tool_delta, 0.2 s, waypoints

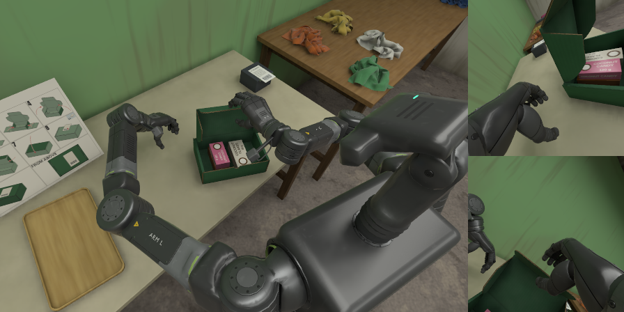R 62 578 607, -43 67 60, -39 -74 55, 35, tips 15 21 125, 21 73 125, 4 70 125, -13 73 122, -28 70 110. L -164 766 648, 17 99 2, -49 11 -86, 62, tips 15 -8 124, 21 -85 125, 4 -86 125, -12 -86 122, -28 -89 109. Base. Camera 1644, 8 79 61, 100 -10 0

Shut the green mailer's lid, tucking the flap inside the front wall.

R501525505518499500508t500497500i500504500m500505500r501504500l500509499 L512482516500500500501t500500500i500500500m500500500r500500500l500499500 B500500500
